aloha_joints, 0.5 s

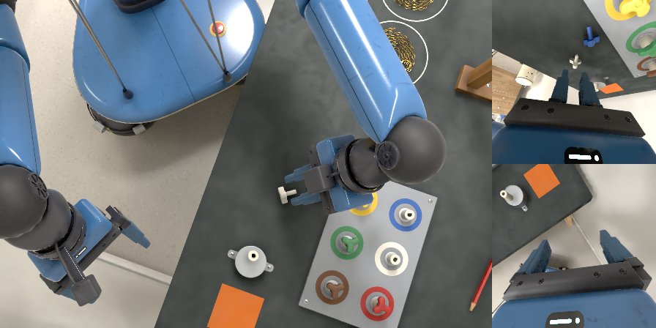R joints 3 11 107 6 -92 156, 583 -215 904, 44 8 -89, 36 -93 9, 94. L joints -4 31 71 29 -103 -90, 597 75 871, -8 -47 -88, 99 -17 0, 24. Torso joints 669. Camera 606 -24 1608, -10 6 -99, 43 90 1
[-0.068, 0.536, 1.240, 0.504, -1.797, -1.566, 0.25, 0.044, 0.198, 1.870, 0.102, -1.613, 2.731, 1.00, 0.669]

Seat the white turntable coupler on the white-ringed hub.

[-0.118, 0.534, 1.301, 0.390, -1.828, -1.526, 0.36, 0.062, 0.158, 1.951, 0.082, -1.632, 2.732, 1.00, 0.669]
